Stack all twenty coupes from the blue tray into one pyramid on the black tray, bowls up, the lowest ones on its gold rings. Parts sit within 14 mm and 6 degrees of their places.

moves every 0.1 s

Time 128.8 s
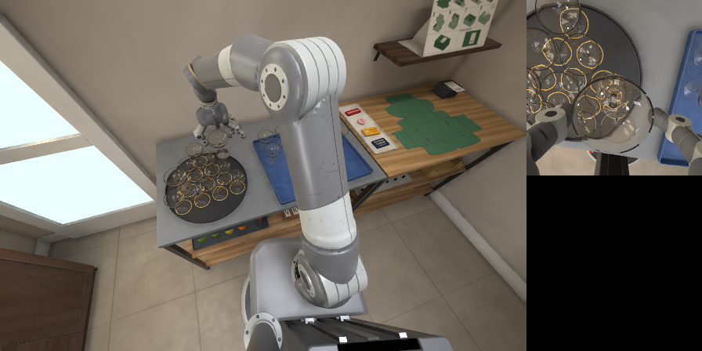C556 R449645392497600508589500546083t500444676i530601673m500550678r470600673e513539318

R450502486500492501500
R450504484500492501500
R452507483500493501500
R456510484500494500500
R464512485
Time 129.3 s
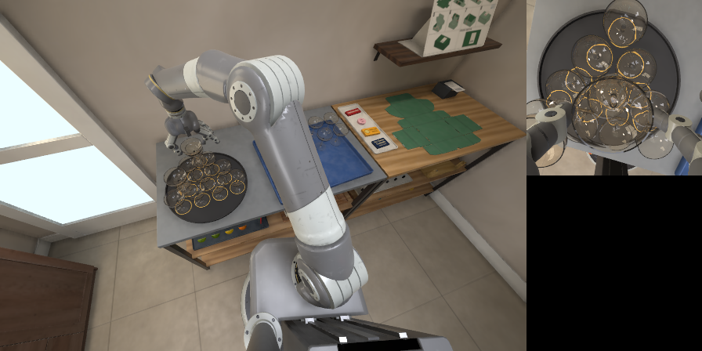C556 R423648383495600507581500558083t500444676i530601673m500550678r470600673e500547321

R473514487
R485511490
R493507494
R497503497
hold
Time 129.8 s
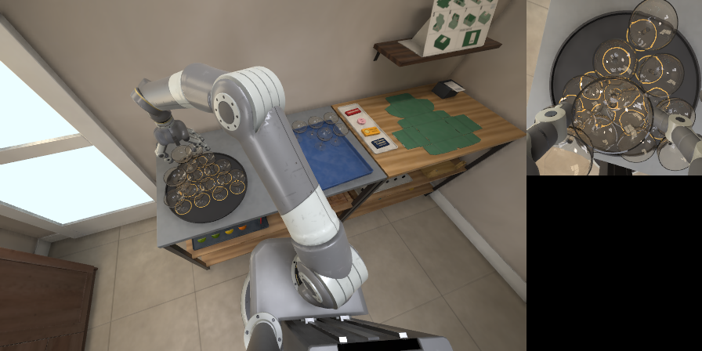C556 R414653379495600507581500559083t500444676i530601673m500550678r470600673e494550321

hold
hold
hold
hold
R500507497
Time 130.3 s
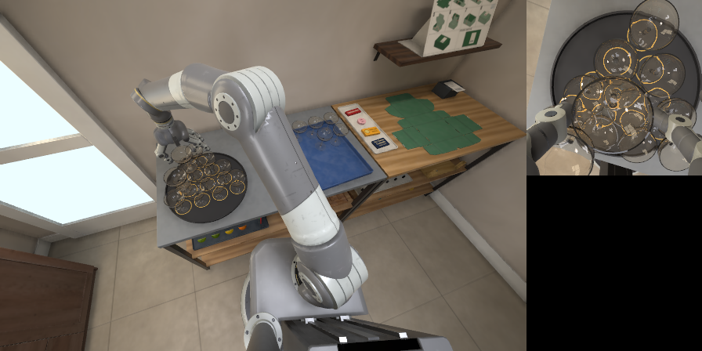C556 R414654378495600507581500559083t500444676i530601673m500550678r470600673e494550321

R501514495
R501513496
R500507498t500504500i500499500m500494500
R500502499501500501500t500501500i500499500m500498500
R500500499502500501500t500499500i500501500m500501500
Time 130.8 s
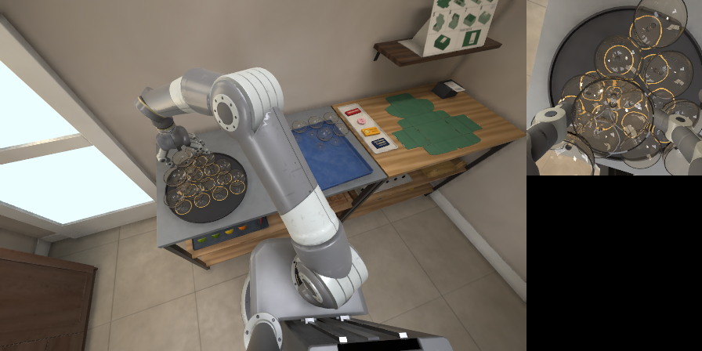C556 R414659377495600507581500559083t500444676i530600674m500550678r470600673e494551321

Rt500498500i500501500m500502500
R500500500t500496500m500503500
Rt500495500m500504500
R501499500i500511493m500508500r500512493
R500495501i500516490m500506500r500516490
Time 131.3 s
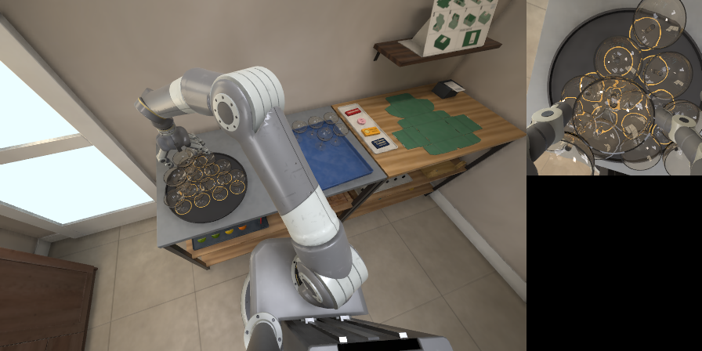C556 R414659377494599509581500559093t500440676i530603672m500556678r470603672e494550320

R498490501i500516489r500516489
R498482501i500513490m500501500r500513491
R501475502t500498500m500502500r500509493
R513474506i500506495
R527479510r500503498e521486499
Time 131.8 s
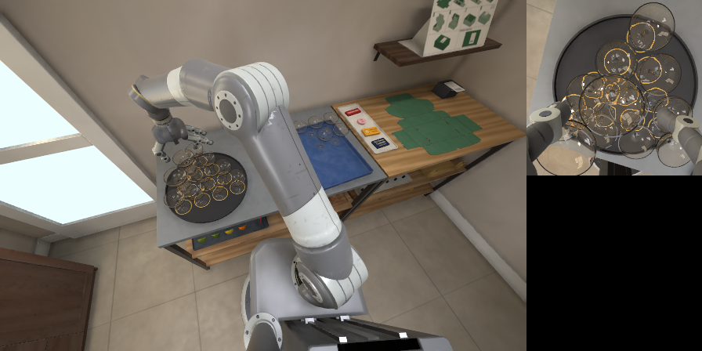C556 R416648378494599509581500559100t500438676i530623658m500560678r470623659e497547319

R540486514500501501500e528484499
R548492517501502501500e530483496
R550499517501502501500
R549504517502503501500r500502498
R550509517502503501500
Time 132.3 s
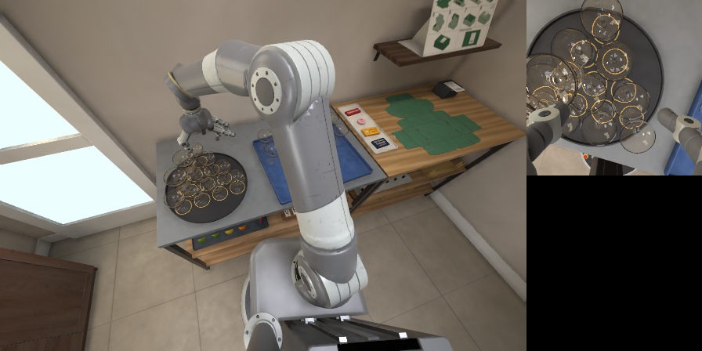C556 R440646387492599511583500556100t500437676i530624657m500561678r470623659e512539317

R550511517502503501500
R549513517502504501500
R548515517502504501500
R549516517503503501500
R549516517503503501500
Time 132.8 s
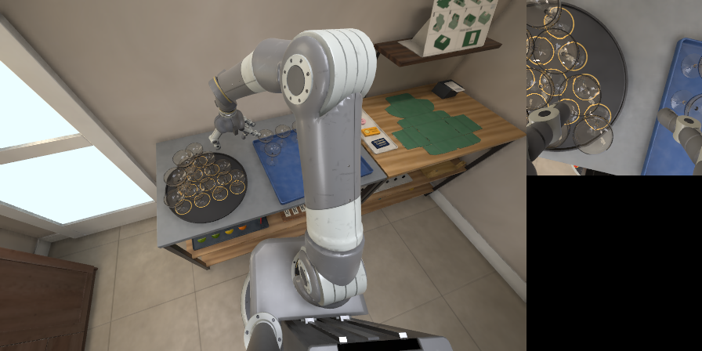C556 R464652396491598515586500551101t500437676i530624657m500561678r470623659e523535316

R548517516503504501500
R547518516502504501500e521502507
R547518517502503501500
R548519517503503501500
R546521516502503501500
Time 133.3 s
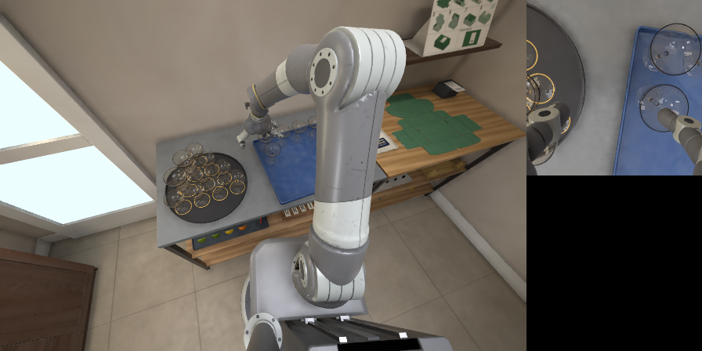C556 R493663407489597521589500545101t500437676i530624657m500561678r470623659e533537320

R542522515502502501500
R537522513
R530520510501501500500
R520515507
R512510505
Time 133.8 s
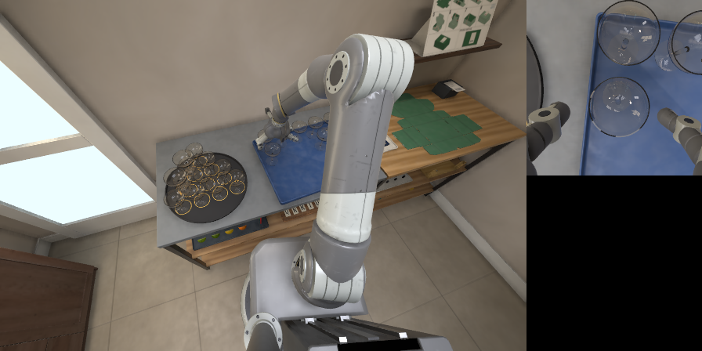C556 R511674413488597523590500543101t500437676i530624657m500561678r470623659e542542327

R505505502
hold
hold
hold
R500514500t500501500m500499500r500502498
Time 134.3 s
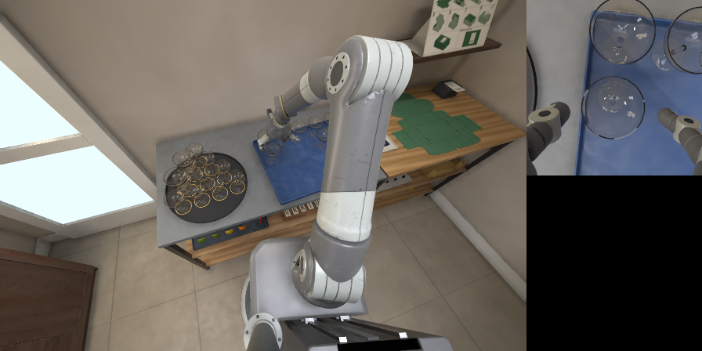C556 R512675414489597523590500543101t500437676i530624657m500561678r470623659e542542328

R500526500t500504500i500497502m500494500r500500499
R500526500t500503500i500501500m500497500r500502498
R500517500t500511500m500490500
R501508499m500488500
Rt500508500m500488500
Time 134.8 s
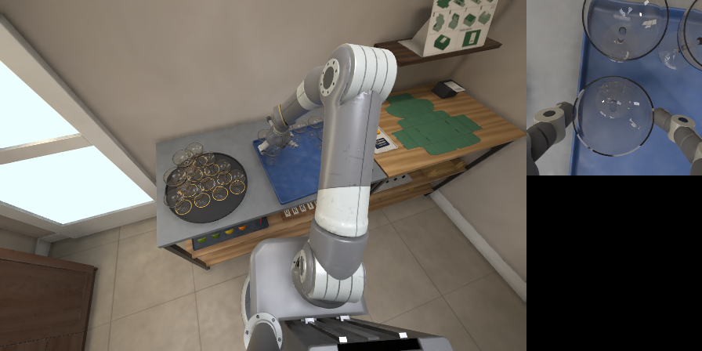C556 R512686414489597523590500543085t500445676i530624657m500552678r470621660e541547333

R500500500t500496500m500499500
Rt500499500i500495505m500494500r500499500
Ri500493506r500496503
Rt500505499i500493506m500492499r500494505
Rt500506499i500491507r500496503
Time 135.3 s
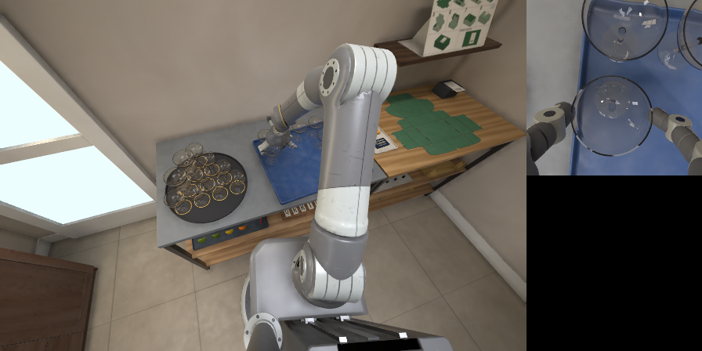C556 R512686414489597523590500543084t500443676i530616664m500550678r470614666e541547333

Rt500506500i500496503r500498501
Rt500506500i500498501r500498501
R500499500m500493499r500497502
R499494499i500502499r500494504
R498487498
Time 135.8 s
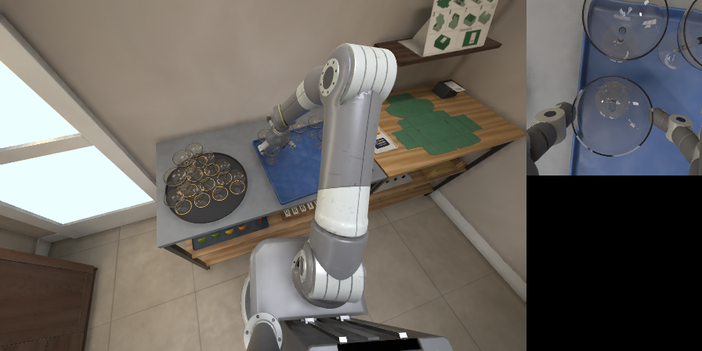C556 R512685414489597523590500543084t500444676i530607671m500550678r470609669e541546333

R495477494500499500500
R491469490500497500500e502483481
R484464485500494500500e502481477
R477462482500491500500e499481474
R471464479500489500500e497482475
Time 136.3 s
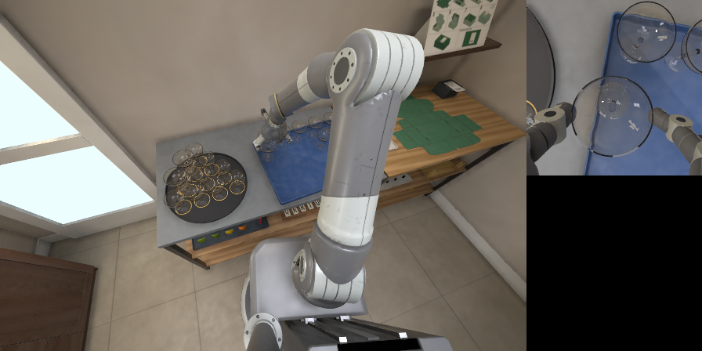C556 R505668407487596523586500551084t500444676i530609670m500550678r470606671e541537321

R467467478499487500500
R465470478499486500500
R464474477499485500500
R462477475500484500500
R460480475500484500500
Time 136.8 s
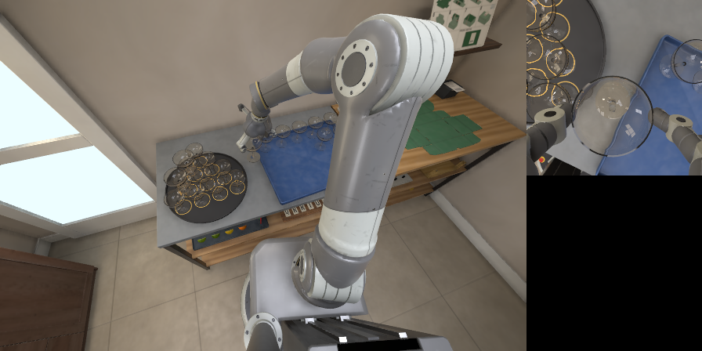C556 R486653394482597519570499572084t500444676i530609670m500550678r470606671e538530310

R459484474499484501500
R458488474499484501500
R458492473499484500500
R457495472500484500500
R457497472500486500500
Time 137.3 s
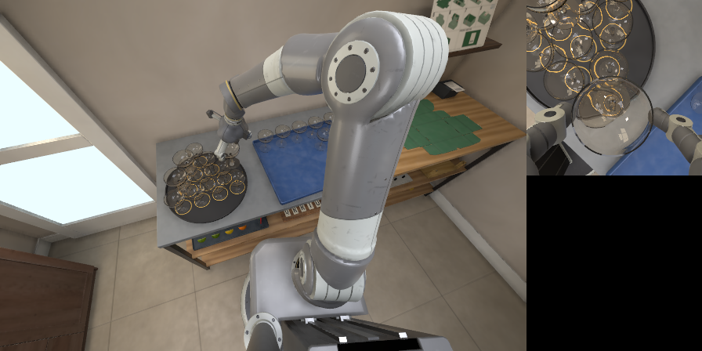C556 R463647379477597512545499590084t500444676i530609669m500550678r470606671e534529307

R458499473499487501500e492504506
R457503474499488501500e490506509
R460507476500491500500e486507510
R465511480500494500500e485507510
R472512486500496501500
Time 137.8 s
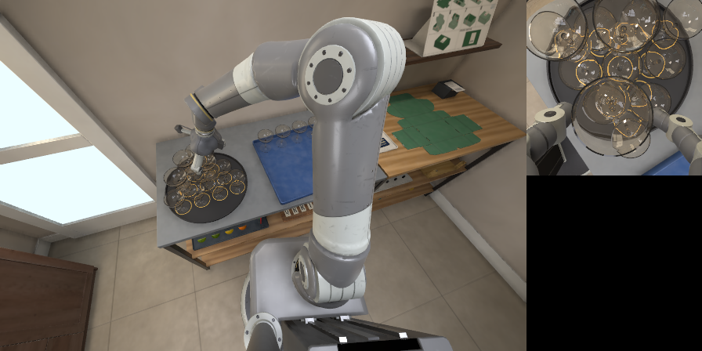C556 R441650365476597507527500596084t500444676i530609669m500550678r470606671e527532311

R481511492
R489509497
R495505498
R499501499
hold
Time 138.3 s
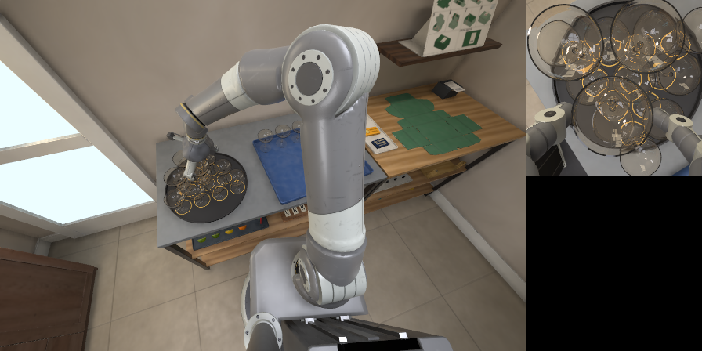C556 R435654363475597506525500597084t500444676i530609669m500550678r470606671e523534314

hold
R498507500
R496513501
R497512501
R499506501t500504500i500501499m500494500
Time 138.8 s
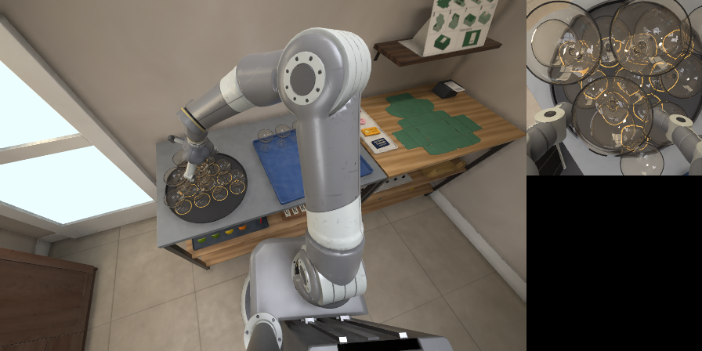C556 R434658363475597506525500597084t500444676i530609669m500550678r470606671e521535316

R500502500500500499500t500501500m500498500
R500500500500500498500t500499500i500501500m500501500
Rt500498500m500502500
Rt500496500m500503500
Rt500495500i500501499m500504500
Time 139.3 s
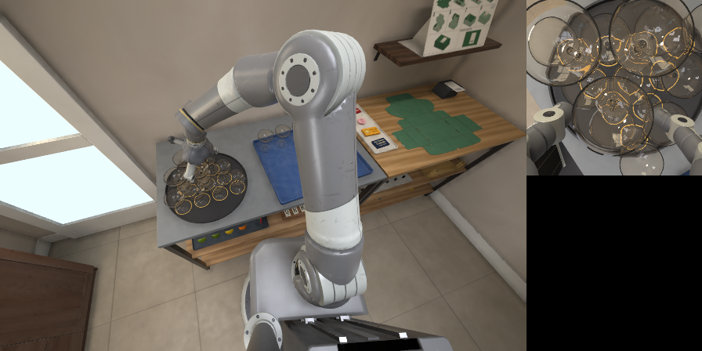C556 R434659363477597506525500597088t500442676i530609670m500553678r470606671e520536316

R500499499i500508494m500507500r500509494
R501495499t500498500i500512491r500512491
R503490498i500512491r500512491
R503482498i500508493m500501500r500511491
R504475501t500498500i500505496m500502500
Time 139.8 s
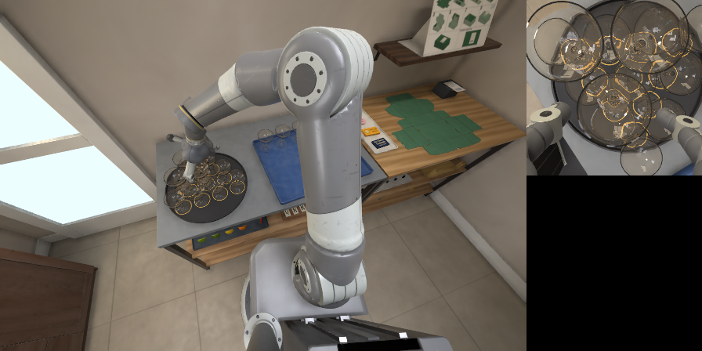C556 R434654363476597506525500597098t500439676i530622659m500559678r470619661e521534314

R511475510r500505496
R519480520i500505496
R527488530r500501499
R533494536499499500500i500502498
R535501538499498500500
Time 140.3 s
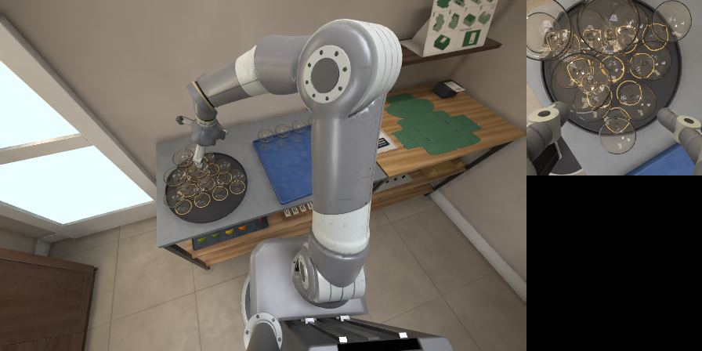C556 R446645375476597506524500597101t500437676i530625657m500561678r470623659e528532313

R535506538500498500500r500503497
R535511537500498500500e518511520
R534512537500498500500
R534514537501497500500
R534514537501497500500
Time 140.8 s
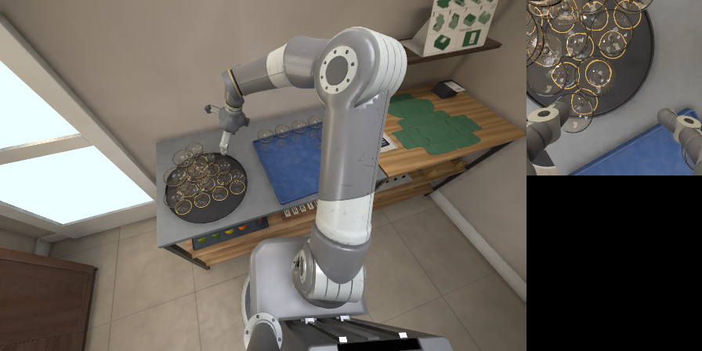C556 R464651396476597505519500598101t500437676i530625657m500561678r470622659e537539324

R533515537500498501500
R534516537500498501500
R534517537501498500500
R533517536501498500500
R532518535501498500500
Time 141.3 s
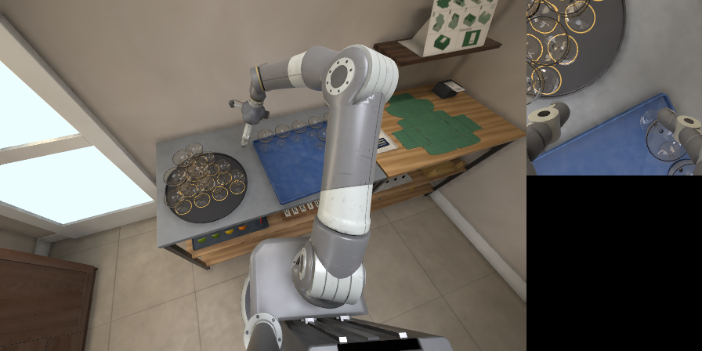C556 R481658414475597504515500599101t500437676i530625657m500561678r470622659e545550336

R533519535500498500500
R532520535500498500500
R530521533e512530520
R525521528501499500500
R521519522
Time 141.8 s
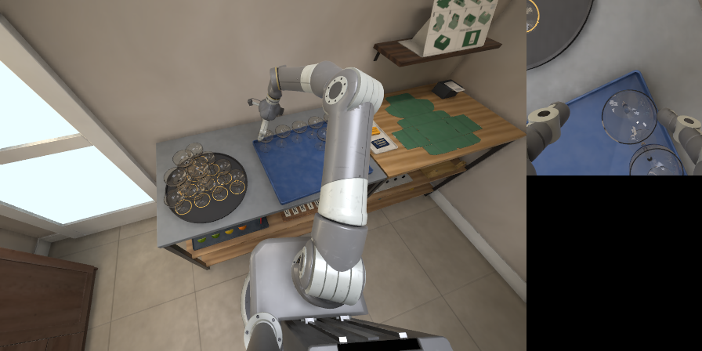C556 R498669433474597502512501599101t500437676i530625657m500561678r470622659e550566348

R514515514
R508510508
R504505504
hold
hold
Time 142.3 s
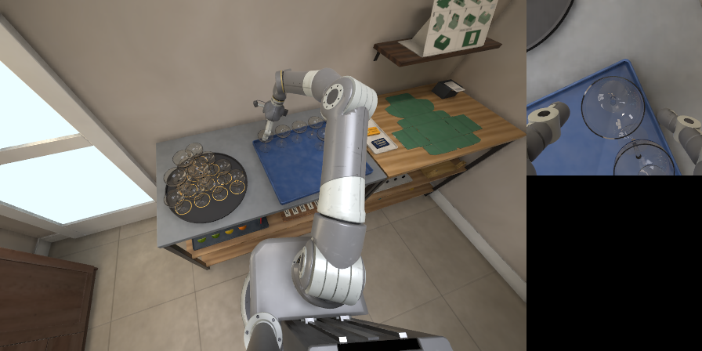C556 R503676439474597502511500599101t500437676i530625657m500561678r470622659e551572351

hold
hold
R499513500t500501500m500499500r500502498
R499526500t500504500i500497503m500494500r500501499
R500527501i500499500m500497500r500502498
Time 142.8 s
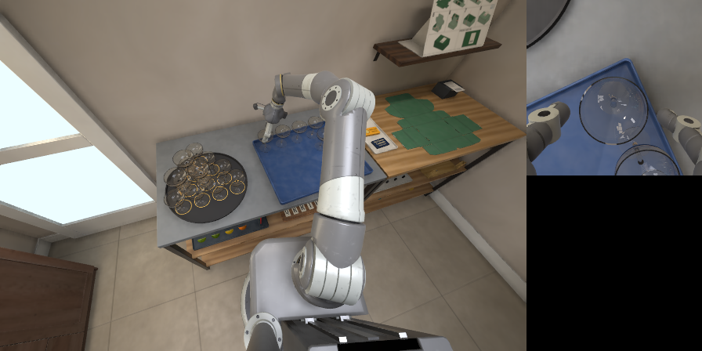C556 R503679439474597503511500599100t500437676i530625657m500560678r470622660e551574352

R501517501t500511500m500490500r500503497
R501507500t500510500i500501499m500488500
R500502499t500508500m500489500
Rt500496500m500499500r500503497
Rt500499500i500499500m500494500r500499500
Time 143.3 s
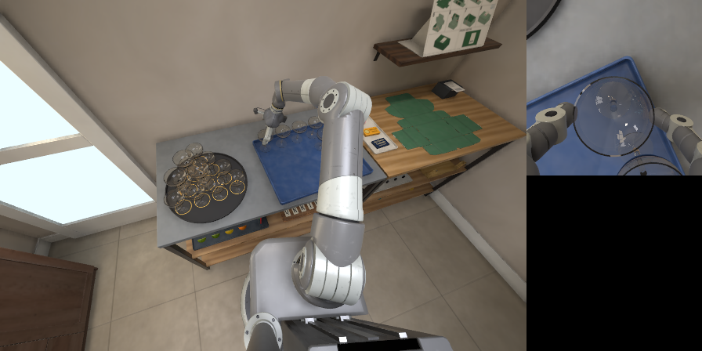C556 R503686439474597503511500599083t500445676i530622660m500551678r470621660e551577353

Ri500495504r500496503
Rt500505500i500493505m500492499r500495504
Rt500506500i500496503r500497502
Rt500507500i500498501r500499501
Rm500493500
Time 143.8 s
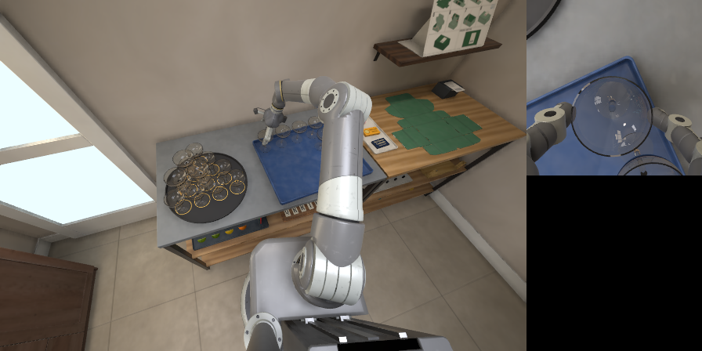C556 R503686439474597503511500599083t500444676i530609669m500549678r470610669e551577353

R500499500i500502499r500501499
R499494499
R498487498
R494477496500499500500
R489469492500496500500
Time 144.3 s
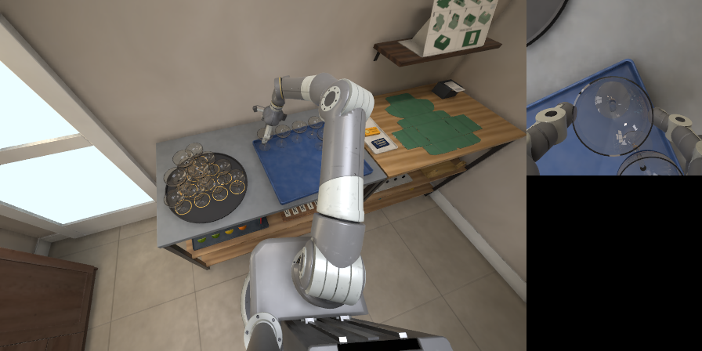C556 R502682438474597503511500599083t500445676i530609670m500550678r470607671e551573351

R480464486500492500500
R472464481500489500500
R467468478500486500500
R465472476500484500500e490486492
R463476474499483500500e489490494
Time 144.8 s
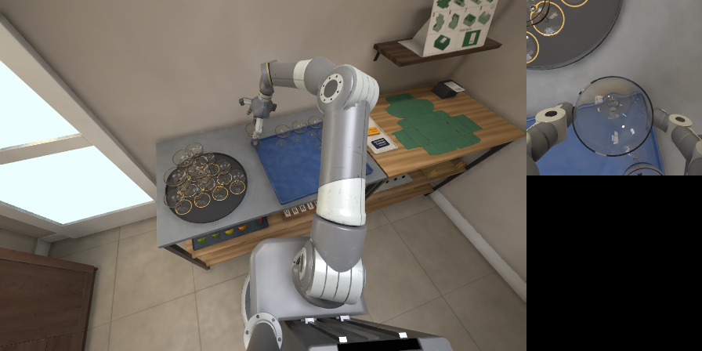C556 R487663427474597498489499599083t500445676i530609669m500550678r470606671e546562346

R463478474499483500500e487492495
R462480474499483500500
R462482474500483500500
R462484473500482500500
R461486472499482500500
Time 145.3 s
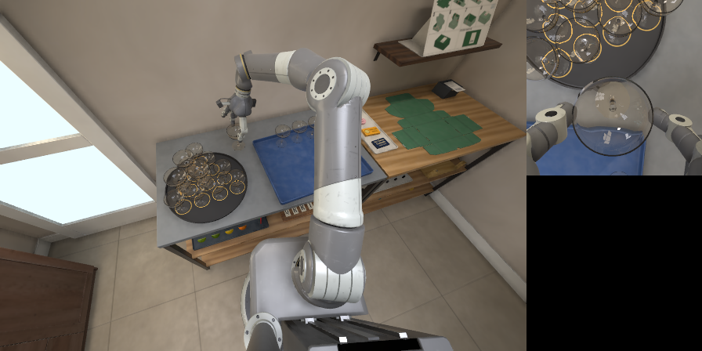C556 R466652413477597489457499590083t500445676i530609669m500550678r470606671e538558343

R459489471499483500500
R459492470500485500500
R460496469500486500500
R462500470499488500500
R467506474499492500500e486504501
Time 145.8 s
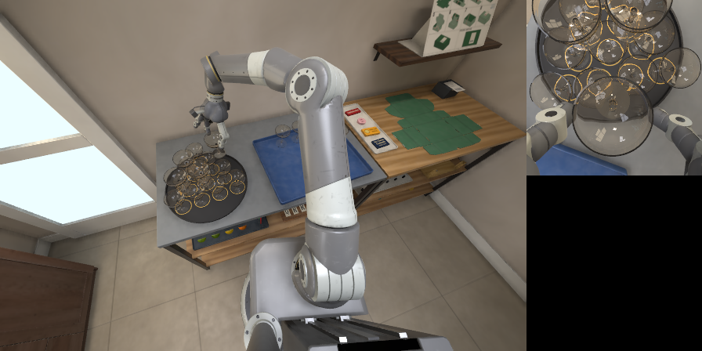C556 R445649396481597483433500574083t500445676i530609669m500550678r470606671e526557341

R474510479500496501500
R484510485500498501500
R491508491
R496505496
hold
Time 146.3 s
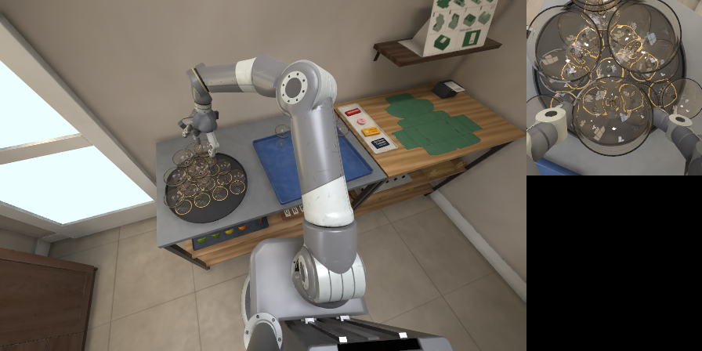C556 R436654388482597482430500571083t500445676i530609669m500550678r470606671e523559342

hold
hold
hold
R498507498
R497513496
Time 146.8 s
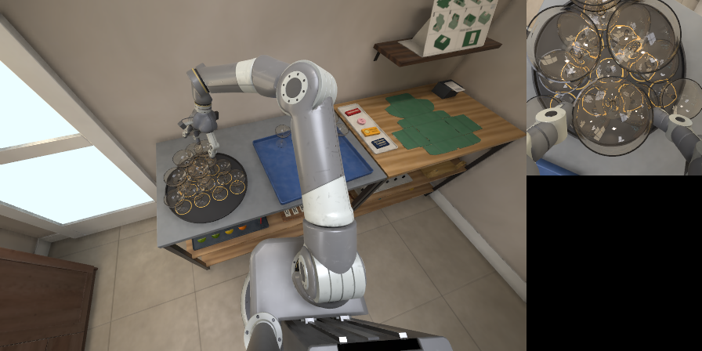C556 R436655388481597482430500571083t500445676i530609669m500550678r470606671e523559342

R498512496
R499506498t500504500i500501499m500494500r500503498
R500502499501500499500t500501500m500498500r500501499
R500500500502500498500t500499500i500501500m500501500r500501500
Rt500498500m500502500
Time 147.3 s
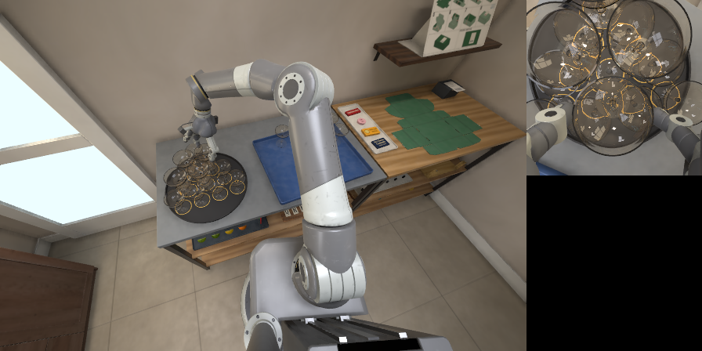C556 R435659387483597483430500571084t500444676i530607671m500551678r470605672e521559342

Rt500496500m500503500r500502499
Rt500495500i500501499m500504500r500501500
R501499500t500495500i500508494m500507500r500509494
R502496501t500498500i500511491r500509493
R503490501t500499500i500512491r500506495
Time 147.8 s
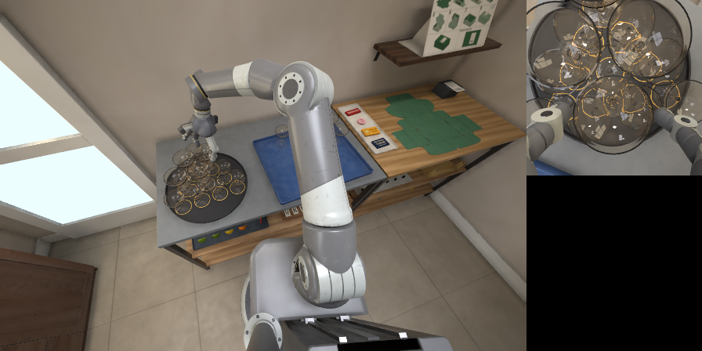C556 R435658387483597483430500571096t500439676i530615665m500558679r470612667e522559342

R503482502i500509493r500511491
R504475502t500498500m500502500r500510492
R513475508i500502498r500508493
R525480516500502500500
R537488524499505500500
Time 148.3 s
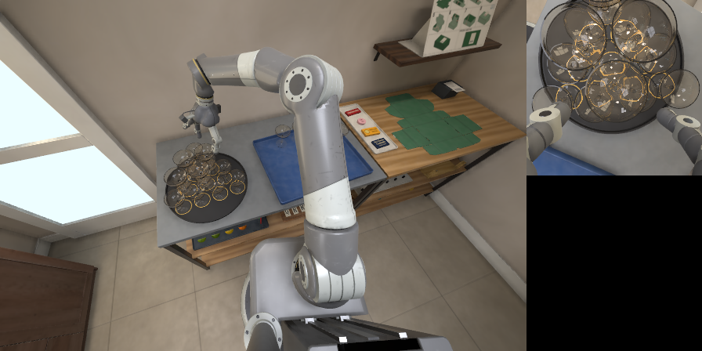C556 R440648390483597484430500572099t500438676i530623658m500560679r470623658e525554339

R543496528499508500500i500503497
R545504530500511500500e526502504
R546508529500513500500
R546511529499514500500
R545512529500516500500
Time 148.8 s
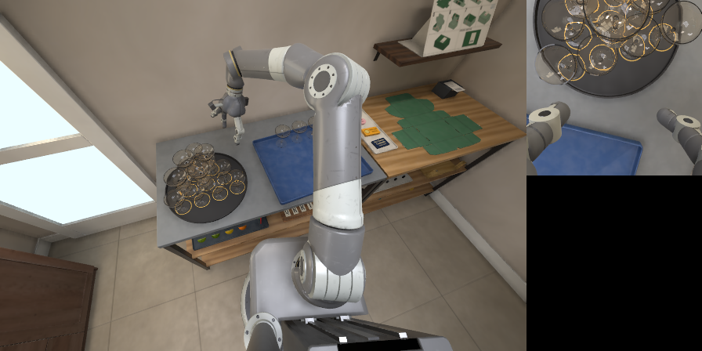C556 R466648408479597487448500585100t500437676i530622659m500560679r470624657e538555341

R544513528500516500500
R545513528500517501500
R545514528500517501500
R545515529500517500500
R544515528501516500500
